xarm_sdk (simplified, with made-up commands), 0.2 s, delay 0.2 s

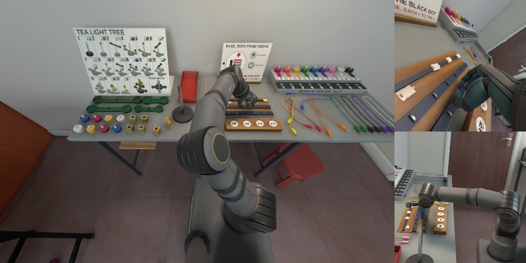R 475 -19 26, 2 -4 -100, 25 -97 5, 4, tips 14 28 90, 15 51 92, 5 37 62. Base. Camera 11 166 478, 56 5 -83, 9 -100 0
arm.set_servo_cartesian([474.7, -18.9, 26.3, 177.3, -0.4, 14.2])
arm.set_gripper_position(38)
arm.move_thumb(14.4, 27.7, 90.3)
arm.move_index(15.3, 51.2, 91.6)
arm.move_middle(5.5, 36.6, 62.0)
base.move(0.0, 0.0, 0.0)

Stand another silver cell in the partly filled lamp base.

arm.set_servo_cartesian([487.1, -19.2, 22.6, 178.0, 0.2, 3.4])
arm.set_gripper_position(34)
arm.move_thumb(14.3, 27.8, 90.3)
arm.move_index(14.9, 50.7, 91.8)
arm.move_middle(4.7, 36.4, 62.0)
base.move(0.0, 0.1, 0.0)
